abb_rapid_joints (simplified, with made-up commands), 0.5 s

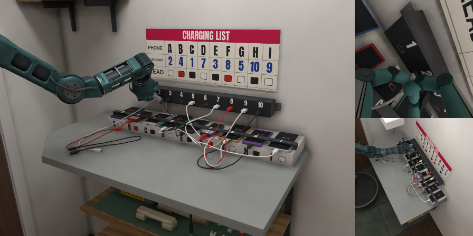R joints -3 44 63 43 -94 25, 717 159 136, 71 39 -59, 68 -61 41, 12, tips 0 -16 137, -8 -5 125, -16 9 136. Torso joints 696. Base. Camera 146 -1018 491, 46 82 -33, 87 -50 -3
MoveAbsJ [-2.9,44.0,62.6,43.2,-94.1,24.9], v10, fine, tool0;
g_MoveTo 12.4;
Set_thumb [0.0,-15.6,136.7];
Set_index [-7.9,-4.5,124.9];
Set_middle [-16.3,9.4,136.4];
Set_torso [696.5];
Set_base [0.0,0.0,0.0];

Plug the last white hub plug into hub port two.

MoveAbsJ [-3.3,46.0,58.5,43.1,-92.2,23.7], v40, fine, tool0;
g_MoveTo 0.0;
Set_thumb [0.0,-0.6,125.7];
Set_index [-8.9,-5.5,123.9];
Set_middle [4.6,-1.6,120.4];
